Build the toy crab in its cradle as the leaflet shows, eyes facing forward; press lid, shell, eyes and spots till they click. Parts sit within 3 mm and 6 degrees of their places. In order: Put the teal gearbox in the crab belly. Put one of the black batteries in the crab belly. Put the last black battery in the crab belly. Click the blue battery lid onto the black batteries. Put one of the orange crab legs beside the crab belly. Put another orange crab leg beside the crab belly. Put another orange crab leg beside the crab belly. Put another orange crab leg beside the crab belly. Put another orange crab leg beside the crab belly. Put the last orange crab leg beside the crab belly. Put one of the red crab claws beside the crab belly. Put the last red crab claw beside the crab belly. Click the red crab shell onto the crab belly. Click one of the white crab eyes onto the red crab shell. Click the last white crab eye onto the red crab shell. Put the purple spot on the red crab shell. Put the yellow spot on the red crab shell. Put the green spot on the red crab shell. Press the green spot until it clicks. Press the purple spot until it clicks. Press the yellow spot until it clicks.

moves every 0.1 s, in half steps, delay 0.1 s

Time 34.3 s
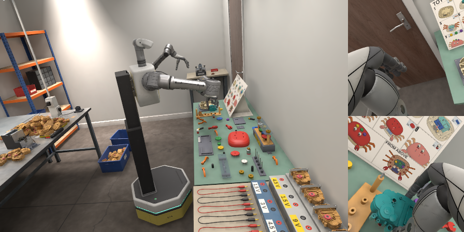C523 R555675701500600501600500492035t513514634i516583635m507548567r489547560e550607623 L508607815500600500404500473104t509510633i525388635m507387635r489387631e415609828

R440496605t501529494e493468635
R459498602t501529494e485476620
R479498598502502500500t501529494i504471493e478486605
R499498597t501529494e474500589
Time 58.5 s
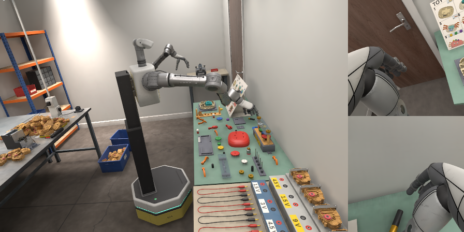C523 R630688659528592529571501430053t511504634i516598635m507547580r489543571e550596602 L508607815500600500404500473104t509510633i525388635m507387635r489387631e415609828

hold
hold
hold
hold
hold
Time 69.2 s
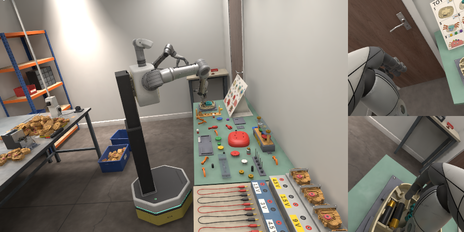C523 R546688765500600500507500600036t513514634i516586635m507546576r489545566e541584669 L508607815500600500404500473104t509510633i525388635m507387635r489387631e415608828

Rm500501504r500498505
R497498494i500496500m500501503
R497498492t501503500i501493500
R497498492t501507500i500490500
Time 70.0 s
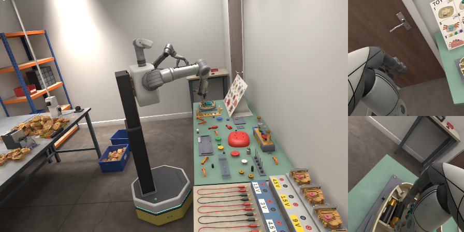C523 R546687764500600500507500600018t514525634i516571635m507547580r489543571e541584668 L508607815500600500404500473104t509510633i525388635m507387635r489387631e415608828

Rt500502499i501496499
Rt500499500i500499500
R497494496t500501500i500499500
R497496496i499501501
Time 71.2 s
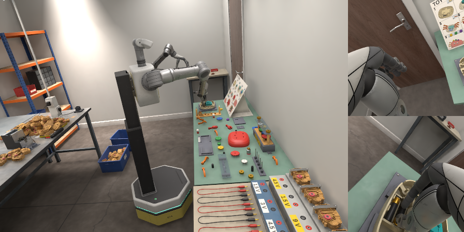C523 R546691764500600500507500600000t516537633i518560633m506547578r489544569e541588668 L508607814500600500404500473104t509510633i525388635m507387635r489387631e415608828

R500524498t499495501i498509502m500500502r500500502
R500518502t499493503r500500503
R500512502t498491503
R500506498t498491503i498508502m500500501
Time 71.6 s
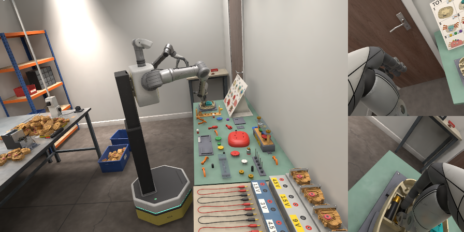C523 R546692764500600500507500600002t516537633i517563634m507547579r489543571e540588669 L508607814500600500404500473104t509510633i525388635m507387635r489387631e415608828

R499502496i499506502
R501500496t498492503i499506502
Ri499506501
R499502494t499493502i499505501
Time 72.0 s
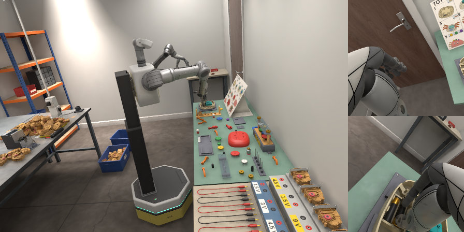C523 R546691764500600500507500600009t516533635i516570636m507548580r489543571e541587668 L508607815500600500404500473104t509510633i525388635m507387635r489387631e415608828

Rt499494501i500501500
Rt499494500i500498499
Ri500497499
R497498496
hold
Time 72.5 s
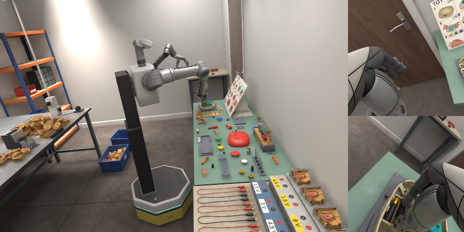C523 R546691764500600500507500600010t515532635i516569635m507548580r489543571e541587668 L508607815500600500404500473104t509510633i525388635m507387635r489387631e415608828

R500498498
Rt500499500
Rt500500499
Ri500501500
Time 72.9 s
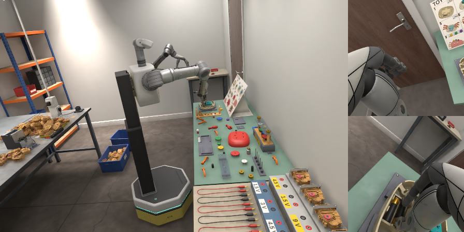C523 R546691764500600500507500600013t515529635i516568635m507547580r489543571e541587668 L508607815500600500404500473104t509510633i525388635m507387635r489387631e415608828

R497494496t500498499i500504500
R497486496t499496500i500508500
R499464494t499493500i500510500
R502438489500502500500t499491500i500511500
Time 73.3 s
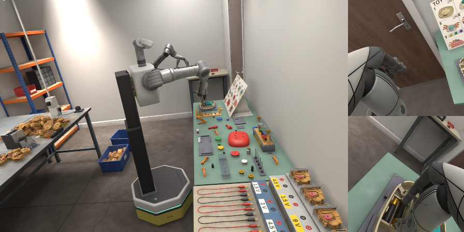C523 R546689764500600500507500600018t515527634i517574635m507547580r489543571e541586668 L508607815500600500404500473104t509510633i525388635m507387635r489387631e415608828

R514412472500510500500t498490500i499511500
R528400447500520500500t499491500i500509500
R543402416500530500500i500505500
R556410394500538502500e528432392
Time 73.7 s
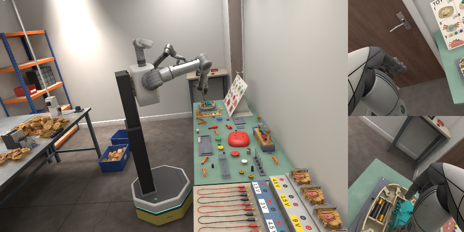C523 R552669754501600500519500598037t513515634i516587635m507547580r489543571e546570655 L508607815500600500404500473104t509510633i525388635m507387635r489387631e415608828

R564434381500542502500e523452389
R568462378500544500500e518474394
R568484378498546500500e514494397
R568494378498546500500e509502401
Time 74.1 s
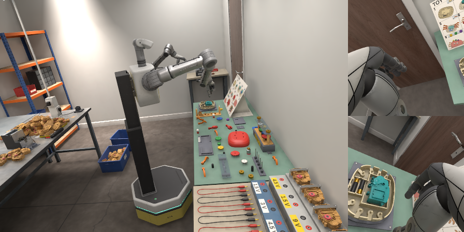C523 R565660731501600501548499588037t513514634i516587635m507547580r489543571e551564631 L508607815500600500404500473104t509510633i525388635m507387635r489387631e415608828

R567500376500546500500e503506406
R567504376500546500500e500510409
R568502378500544500500e495506416
R568500378498544500500
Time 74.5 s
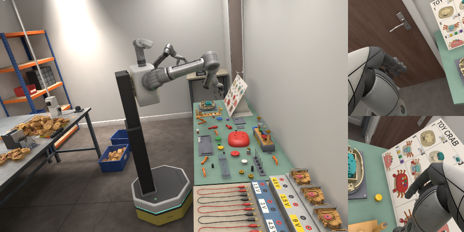C523 R578660709501600502571498570037t513514634i516587635m507547580r489543571e551565615 L508607815500600500404500473104t509510633i525388635m507387635r489387631e415609828

R568500378498546500500
R568500378500546500500e485500433
R568500378500546500500e485498442
R568500378498544500500e483498446
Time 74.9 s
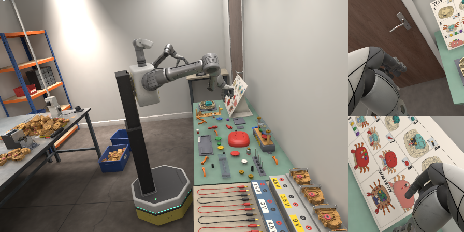C523 R594660681501600502591499541037t513514634i516587635m507547580r489543571e547565595 L508607815500600500404500473104t509510633i525388635m507387635r489387631e415609828

R568512378498544498500e487510454
R568528380500544498500e490520461
R568552380500546498500e495536470
R568578380500546500500e501556482
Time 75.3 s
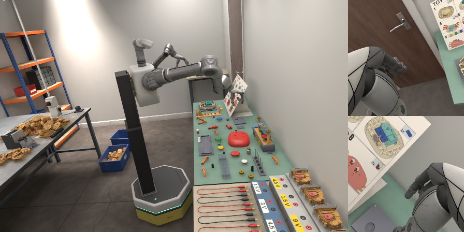C523 R608665657501600501599499510037t513514634i516587635m507547580r489543571e545569586 L508607815500600500404500473104t509510633i525388635m507387635r489387631e415609828

R568592380498546500500e505570491
R568596380498544498500e506574499
R561582389500542498500e507568505
R553562402500536498500e508556511
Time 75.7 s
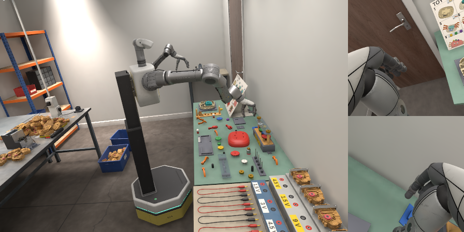C523 R621682635501600500598499482037t513514634i516587635m507547580r489543571e545579584 L508607815500600500404500473104t509510633i525388635m507387635r489387631e415609828

R537536429499526496500
R520516460497516496500
R510500484
hold
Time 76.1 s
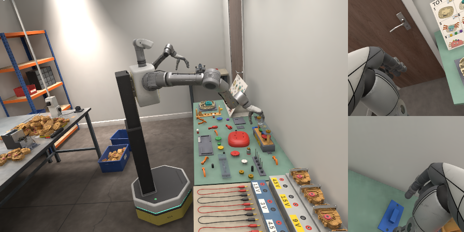C523 R628689623502600500594498466037t513514634i516587635m507547580r489543571e546586585 L508607814500600500404500473104t509510633i525388635m507387635r489387631e415609828

R498500500500500500500
hold
Rt501502500
R500502498t501505500i500496500
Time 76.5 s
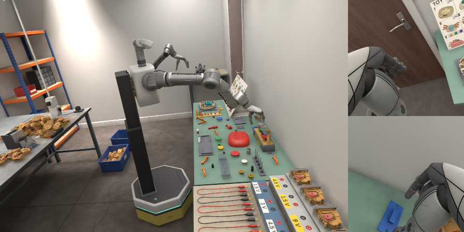C523 R628689623502600500594498466037t513514634i516587635m507547580r489543571e546587585 L508607815500600500404500473104t509510633i525388635m507387635r489387631e415609828

R498506500t501505500i500495500
R498514500i500495500
R498520500i500495500
R498526500t500502500i499495500
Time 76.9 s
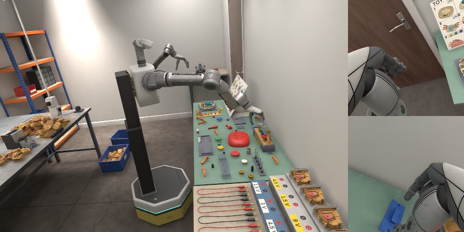C523 R628692623501600500594498466030t513519634i517582635m507547580r489543571e546589586 L508607815500600500404500473104t509510633i525388635m507387635r489387631e415609828

R498526500t501503500i500496500
R498522500t501504500i500495500
R498514498t501504500i500495500
R498506498t501504500i500495500
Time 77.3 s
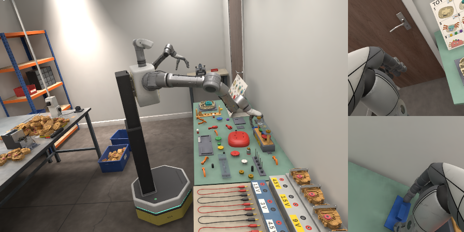C523 R628697623501600499594498466023t514523634i516576635m507547580r489543571e546593587 L508607815500600500404500473104t509510633i525388635m507387635r489387631e415609828

Rt501504500i500495500
R498502498t501504500i500495500
Rt501505500i500495500
Rt501505500i500499500
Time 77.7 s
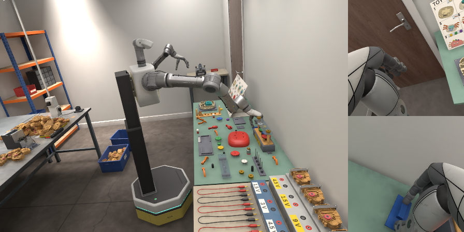C523 R628697623501600500594498466019t514524634i516572636m507547580r489543571e546593587 L508607815500600500404500473104t509510633i525388635m507387635r489387631e415609828

Rt501506500
Rt501505500i500501500
Rt500503499i500496499
Rt501508498i501491498m500500498r500500498
R500496498t501508498i501490498m500500496r500500497
